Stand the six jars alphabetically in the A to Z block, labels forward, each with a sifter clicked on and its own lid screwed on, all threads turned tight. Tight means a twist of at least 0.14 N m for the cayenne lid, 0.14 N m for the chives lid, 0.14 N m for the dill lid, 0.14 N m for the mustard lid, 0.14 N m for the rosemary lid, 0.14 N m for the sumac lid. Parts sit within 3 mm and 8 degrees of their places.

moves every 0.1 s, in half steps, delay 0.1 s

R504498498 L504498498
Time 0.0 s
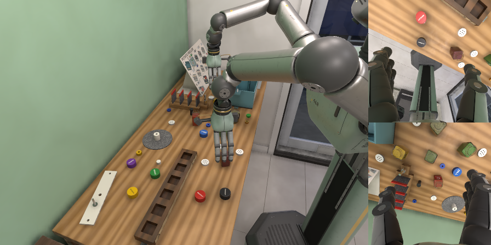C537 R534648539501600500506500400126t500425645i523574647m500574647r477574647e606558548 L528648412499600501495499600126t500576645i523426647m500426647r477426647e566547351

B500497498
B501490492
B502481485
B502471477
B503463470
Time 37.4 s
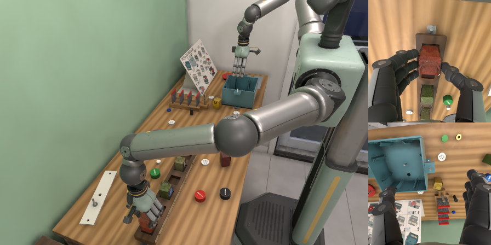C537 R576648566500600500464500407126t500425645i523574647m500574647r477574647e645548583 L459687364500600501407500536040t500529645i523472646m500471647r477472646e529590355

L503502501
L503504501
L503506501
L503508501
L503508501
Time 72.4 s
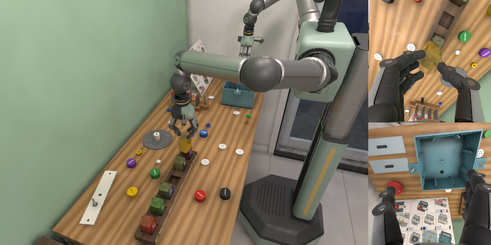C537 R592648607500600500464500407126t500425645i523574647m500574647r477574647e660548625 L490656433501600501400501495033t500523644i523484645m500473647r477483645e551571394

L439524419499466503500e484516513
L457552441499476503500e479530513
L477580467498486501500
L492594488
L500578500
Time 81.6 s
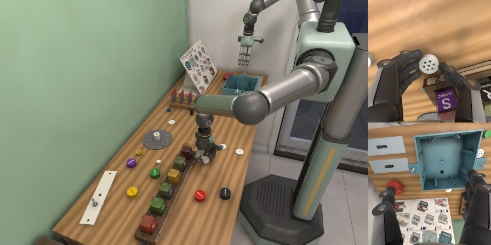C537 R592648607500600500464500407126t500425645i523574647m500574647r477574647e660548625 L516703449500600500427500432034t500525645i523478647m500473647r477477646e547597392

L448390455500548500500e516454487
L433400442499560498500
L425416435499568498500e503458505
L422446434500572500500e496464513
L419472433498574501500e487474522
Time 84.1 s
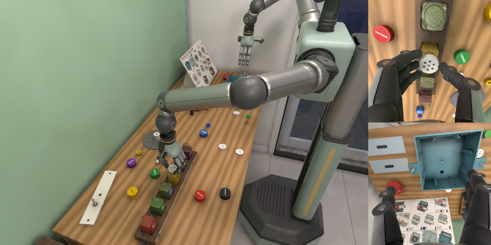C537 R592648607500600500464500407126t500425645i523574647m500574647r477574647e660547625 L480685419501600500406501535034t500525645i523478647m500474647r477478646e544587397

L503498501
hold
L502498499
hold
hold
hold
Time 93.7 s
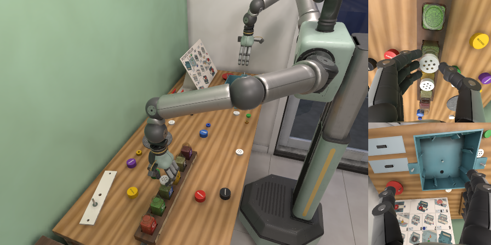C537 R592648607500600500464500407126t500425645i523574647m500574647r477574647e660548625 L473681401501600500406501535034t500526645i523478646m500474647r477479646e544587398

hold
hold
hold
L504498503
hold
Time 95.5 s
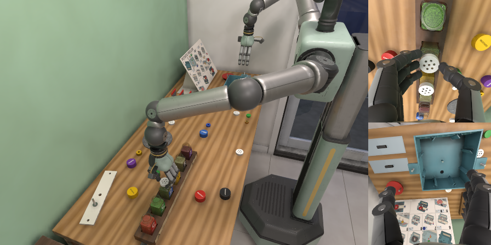C537 R592648607500600500464500407126t500425645i523574647m500574647r477574647e660547625 L473684401501600499406501535034t500526645i523478646m500474647r477479646e543589399

L503508501
L503506501
L503496501
hold
hold
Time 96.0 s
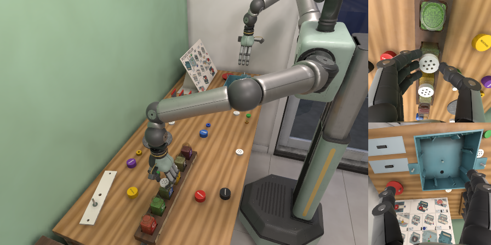C537 R592648607500600500464500407126t500425645i523574647m500574647r477574647e660548625 L473685401501600499406501535034t500525645i523478646m500474647r477479646e542590400

hold
hold
hold
L504500500t500498500m500504499
Lt500499500m500501500
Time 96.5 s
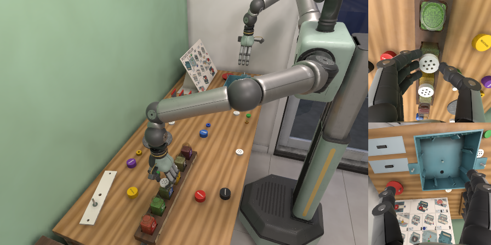C537 R592648607500600500464500407126t500425645i523574647m500574647r477574647e660547625 L473685401501600499406501535034t500526645i523478646m500474647r477479646e543590399

Lt500501500m500499500
Li500499500r500499500
Lt500501500i500498500m500499500r500498500
L503496501t500501500m500499500
L503488501t500504500i500495500m500496500r500495500
L503480501t500508500i500491500m500493500r500490500
L502476499i500491500m500494500
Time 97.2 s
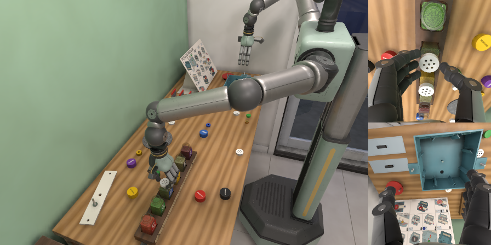C537 R592648607500600500464500407126t500425645i523574647m500574647r477574647e660547625 L473684401501600499406501535042t500530645i523473646m500470647r477474646e543589399

L500478500t500505500m500497499r500493500
L489486505
L474494511
L468498512
L472500512501500502500
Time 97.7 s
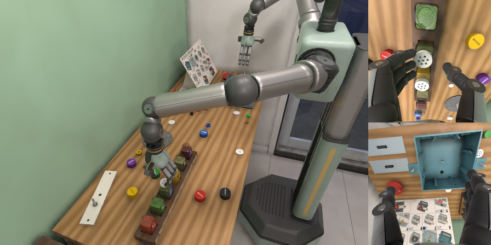C537 R592648607500600500464500407126t500425645i523574647m500574647r477574647e660547625 L468681403501600499406501535050t500534645i523467646m500467646r477468646e539589406

L486506507
L498512501
L505518497
L504522500
L503526501i500499501m500500501r500499501
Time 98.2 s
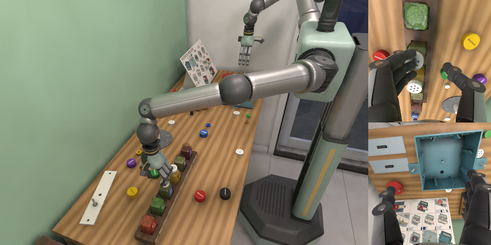C537 R592648607500600500464500407126t500425645i523574647m500574647r477574647e660547625 L466683403500600500406501535049t500534645i523468646m500468645r477468646e537591409

L500528500m500499502
L500528500503502501500i500497502
Lm500498503
L502526499504500503500i500496503m500497503
hold
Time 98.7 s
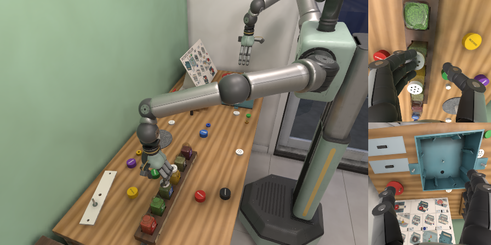C537 R593648608500600500464500407126t500425645i523574647m500574647r477574647e660547625 L466683404501600498406502535048t500534645i523469645m500468645r477467647e536592412

Lm500497504
L501524497i500495503m500496504
L501512497
L502494499i500495502m500496503
L508470507i500495502m500496502
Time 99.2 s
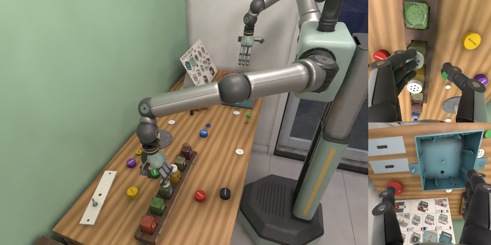C537 R592648607500600500464500407126t500425645i523574647m500574647r477574647e660548625 L465682404502600499407502536050t500534645i523466648m500467648r477467647e536591411

L520448517502496504500i500498500
L541454546501492502500i500502499m500501499
L559478573501490502500i500503498m500502498
L568492591500488500500
L572498598500488500500e520492472
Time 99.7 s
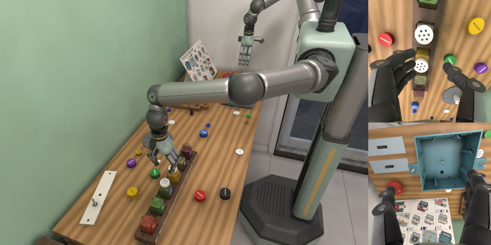C537 R592648607500600500464500407126t500425645i523574647m500574647r477574647e660548625 L477675418500600500404500528050t500534645i523467647m500467647r477467647e544585398

L575500604502486499500e511494486
L576500603502486499500e503498496
L578498602502486499500e496492509
L577498600501486497500e491482518
L578498602501486497500e482486531
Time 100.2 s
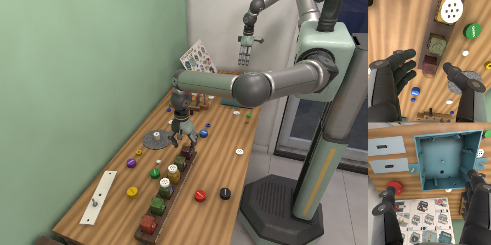C537 R592648607500600500464500407126t500425645i523574647m500574647r477574647e660547625 L497675446500600500401500515050t500534645i523467647m500467647r477467647e546582396

L575500601499486498500e477492539
L575500601500486500500e475492544
L575500601502486499500e474480556
L575498599502486499500e473474567
L575498601500486500500e472480577
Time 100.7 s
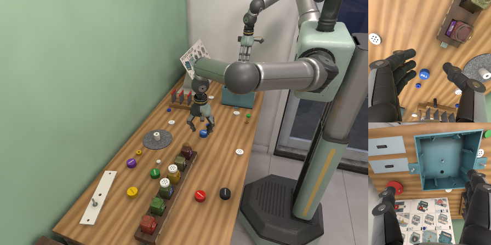C537 R592648607500600500464500407126t500425645i523574647m500574647r477574647e660547625 L517675474500600500400500502050t500534645i523467647m500467647r477467647e539577410

L575498599500486500500e472490581
L572498598502486499500e474496587
L573498600502486499500e477498597
L575500599502486499500e482500603
L575500599502486499500e489502606
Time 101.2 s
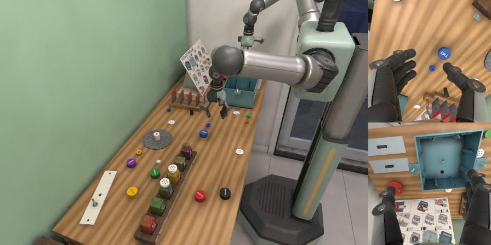C537 R592648607500600500464500407126t500425645i523574647m500574647r477574647e660547625 L535675500500600500400500491050t500534645i523467647m500467647r477467647e534575429

L575500599500486500500e500484616
L574502597500486500500e509480616
L574508597502486499500e514502616
L575534599502486499500e515532618
L575564599502486499500e523552625
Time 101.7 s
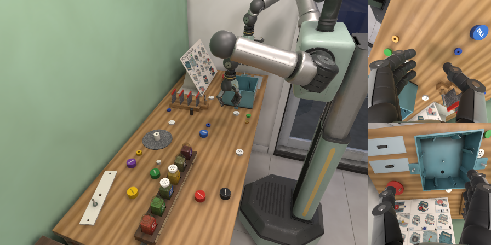C537 R592648608500600500464500407126t500425645i523574647m500574647r477574647e660547625 L555676527500600500403500478050t500534645i523467647m500467647r477467647e535573460

L570590595502488499500e530574622
L564598587501488502500
L549578562501492502500
L531548536503496501500
L513522513
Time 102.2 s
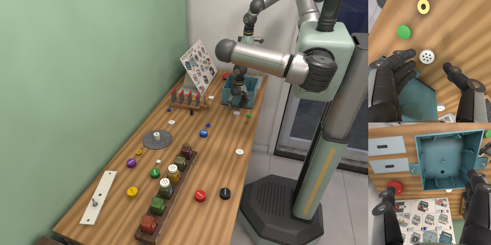C537 R592648608500600500464500407126t500425645i523574647m500574647r477574647e660547625 L572698550500600499405500468050t500534645i523467647m500467647r477467647e543591491

hold
hold
hold
L501498497500498500500
hold
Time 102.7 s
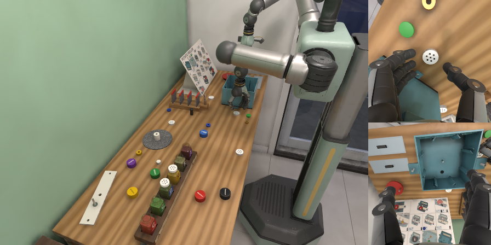C537 R592648608500600500464500407126t500425645i523574647m500574647r477574647e660547625 L573700551500600500406500467050t500534645i523467647m500467647r477467647e544593493

L501508497500500500500
L499526498
L499538498
L499540498
L496534500
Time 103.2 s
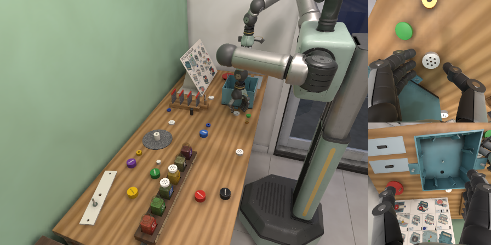C537 R592648607500600500464500407126t500425645i523574647m500574647r477574647e660547625 L573707551500600501405500468050t500534645i523467647m500467647r477467647e545598494

hold
L496506502
hold
hold
L496502502
L495502503
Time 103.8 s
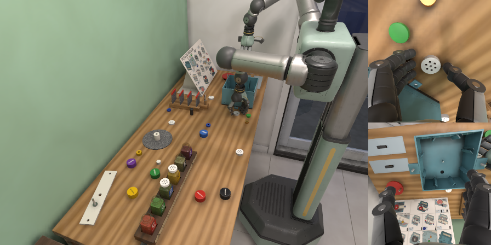C537 R592648607500600500464500407126t500425645i523574647m500574647r477574647e660547625 L573709551499600502405500468050t500534645i523467647m500467647r477467647e545600493

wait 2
Lt500498500i500502500m500502500r500502500
Lt500495500i500505500m500506500r500505500
Li500509500m500509500r500509500
Lt500495500i500505500m500506500r500505500
Lt500495500i500505500m500506500r500505500
Lt500495500i500504500r500504500
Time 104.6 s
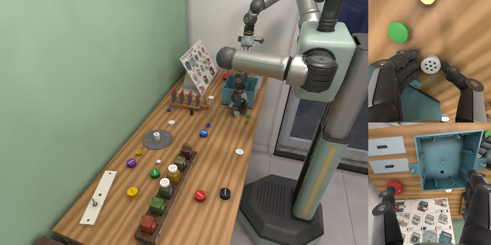C537 R592648607500600500464500407126t500425645i523574647m500574647r477574647e660547625 L573710551499600503405500468038t500530645i523474647m500474647r477474647e544600493

Lt500499500i500501500m500501500r500501500
Lt500497499i500501499m500503499r500501499
L494498501t500497499
L494484501t500495499i500502500m500505499r500502500
L493464499r500502500
L487426491494500496500e494450487
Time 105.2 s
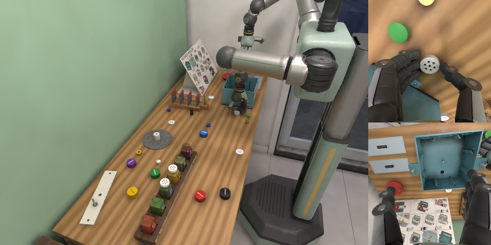C537 R592648607500600500464500407126t500425645i523574647m500574647r477574647e660547625 L572708550499600502405499468034t500527645i523477646m500475647r477477646e544599493

L477396476494502496500e487426471
L460382446496508497500i500501500m500506499r500501500e473414433
L442384420496512497500e467414403
L431406403499516498500e470428387
L428438397499516498500e476450386
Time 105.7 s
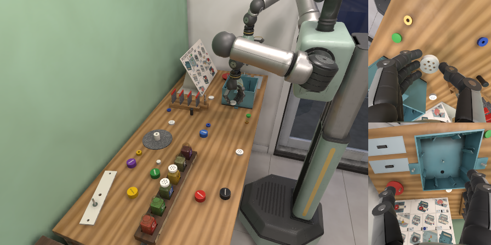C537 R592648608500600500464500407126t500425645i523574647m500574647r477574647e660547625 L561680538500600500403500475034t500526645i523478646m500475647r477478646e539580479

L426468398497516499500
L424488397497518499500
L426498398497518499500
L429498399500516500500
L431498398500516500500e507494402
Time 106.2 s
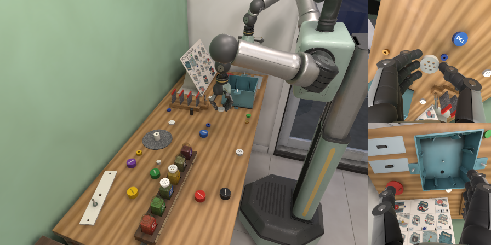C537 R592648608500600500464500407126t500425645i523574647m500574647r477574647e660548625 L538674508501600499400501493034t500526645i523478646m500475647r477479646e533573441

L427498396500518500500e514490408
L426498398500518500500e517496413
L427498400498518501500
L430498401498518501500
L427498400500518500500
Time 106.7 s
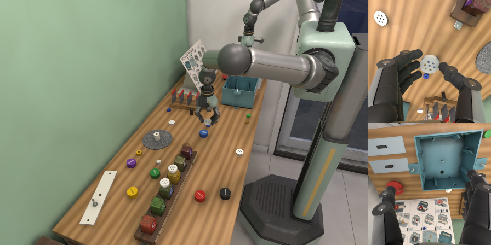C537 R592648607500600500464500407126t500425645i523574647m500574647r477574647e660548625 L520674483501600499400501508034t500526645i523478646m500475647r477479646e537572421

L427498400500518500500
L429498399500516500500e520504454
L428498397498518501500e518502464
L427498400499518503500e512514470
L433504406500516500500e507524474
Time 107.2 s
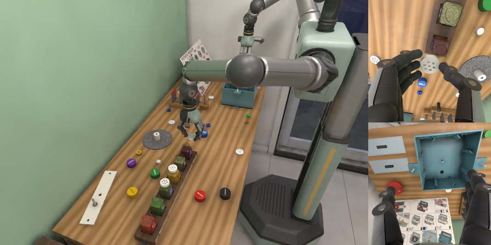C537 R592648607500600500464500407126t500425645i523574647m500574647r477574647e660548625 L497674452501600499403501526034t500526645i523478646m500475647r477479646e544575403

L437512415500516500500e499524489
L455524438498512501500e496526496
L473530460499508503500e493528499
L489518483e496518500
L499504494
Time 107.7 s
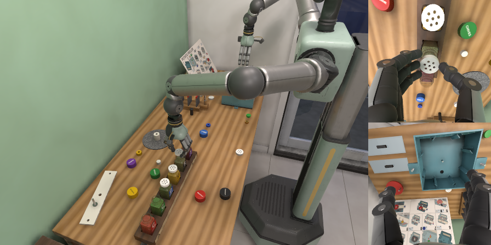C537 R592648607500600500464500407126t500425645i523574647m500574647r477574647e660548625 L486680437501600499406501535034t500526645i523478646m500475647r477479646e543581400

hold
hold
hold
L503504501502500499500
L505508502
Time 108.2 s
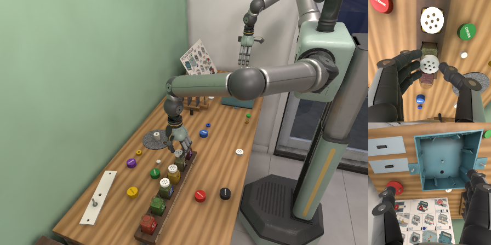C537 R592648607500600500464500407126t500425645i523574647m500574647r477574647e660548625 L486680437500600499406501535034t500526645i523478646m500475647r477479646e544581400

L505508502502500499500
L504508503
L503508501
L503508501
L504510500
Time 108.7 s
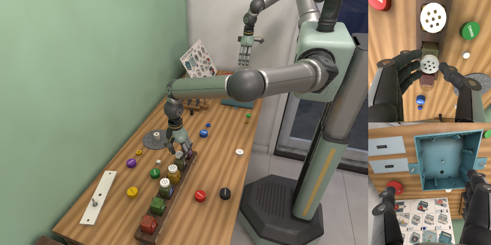C537 R592648607500600500464500407126t500425645i523574647m500574647r477574647e660548625 L486683437501600500406501535034t500526645i523478646m500475647r477479646e543583400

L504510500
L502508499
L502508499
L503498501
hold
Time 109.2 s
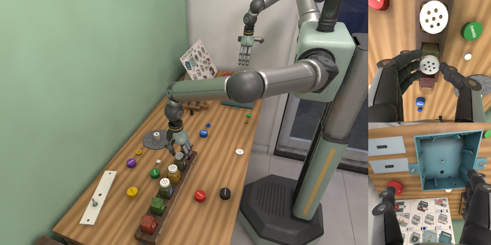C537 R592648607500600500464500407126t500425645i523574647m500574647r477574647e660548625 L487685437501600500406501535034t500526645i523478646m500475647r477479646e543584400

L502498499
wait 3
L502500499
Lt500499500m500502500
Lt500501500m500499500
Li500499500r500499500
Lt500501500i500498500m500499500r500498500
L503496501t500501500m500499500
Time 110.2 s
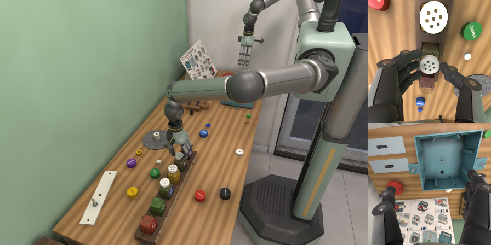C537 R592648607500600500464500407126t500425645i523574647m500574647r477574647e660548625 L487685437501600500406501535036t500527645i523478646m500473647r477478646e543584400

L503490501t500503500i500497500m500498500r500497500
L502484499t500507500i500492500m500494500r500492500
L502480499t500507500i500491500m500493499r500491500
L501480502t500505500m500495499r500492500
L487488506
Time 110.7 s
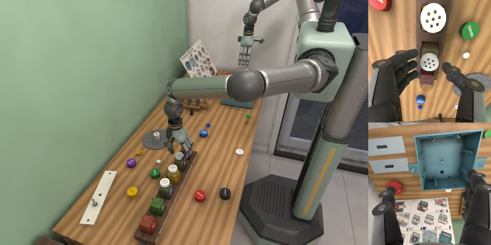C537 R592648607500600500464500407126t500425645i523574647m500574647r477574647e660548625 L486681438501600500406501535048t500533645i523469647m500467647r477469646e543582400

L474496511
L469500514
L471500513
L486506507
L498512501499500503500
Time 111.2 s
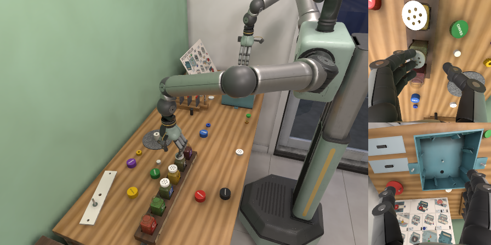C537 R592648607500600500464500407126t500425645i523574647m500574647r477574647e660548625 L479682441502600500406501535050t500534645i523467647m500467647r477467646e539583407

L503520496
L504524498
L502530499m500500501e491524509
L501532497r500499501e496526500
L499530498501500502500i500498502e497520499
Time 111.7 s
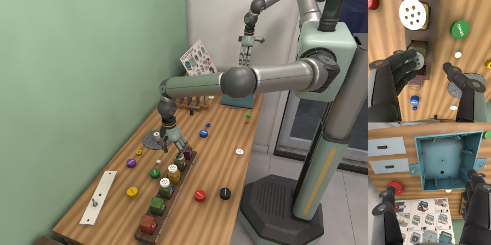C537 R593648607500600500464500407126t500425645i523574647m500574647r477574647e660547625 L480683440502600499406502535049t500534645i523468645m500467645r477468646e538585409

Lr500499501e501516493
hold
Li500498502m500500503
L503526496
L503514496i500498503
L501498497m500500503
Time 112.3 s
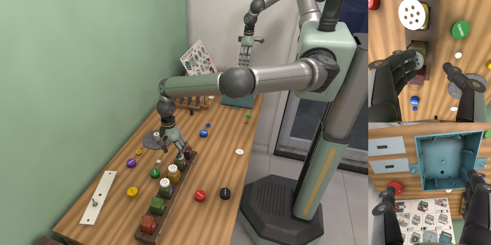C537 R593648608500600500464500407126t500425645i523574647m500574647r477574647e660547625 L479683441502600498406503535050t500534645i523468646m500467646r477467647e538585409

L503468501
L507442510
L514442533i500501499m500501499
L520460562
L524484587
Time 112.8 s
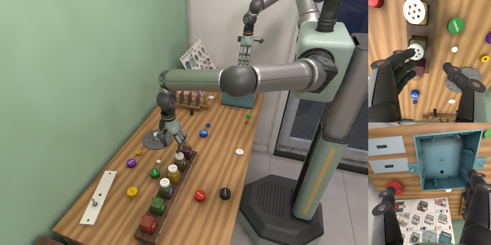C537 R592648607500600500464500407126t500425645i523574647m500574647r477574647e660547625 L481673446500600499406501535050t500534645i523466648m500467648r477466647e539581409

L525502604m500500499
L528526609i500500499e473506567
L529546606
L529568602500500500500
L525578590
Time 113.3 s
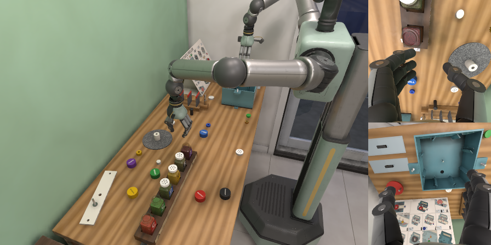C537 R592648607500600500464500407126t500425645i523574647m500574647r477574647e660547625 L487678472501600499406501535049t500534645i523467647m500467647r477466647e534582421

L520564566
L513540538
L508518516
hold
L501498497
